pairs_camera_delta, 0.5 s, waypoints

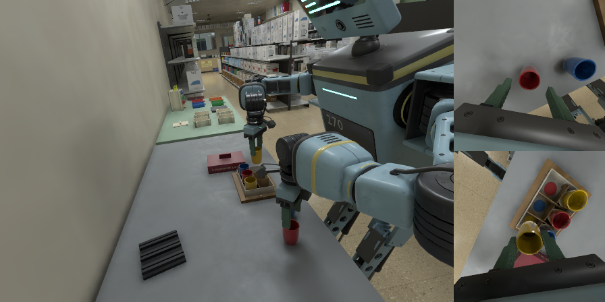R 127 -4 937, 10 90 42, -59 40 -71, 47. L 183 181 616, 9 90 43, 59 -40 70, 68. Base. Camera 546, -10 -90 -43

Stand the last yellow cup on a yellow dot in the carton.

R: position x=+3 y=+51 z=+24 rotation rx=+0.1 ry=+0.5 rz=+0.2 grip=-6 | L: position x=+2 y=+21 z=+11 | base forward=+0 left=+0 turn_left=+0.0
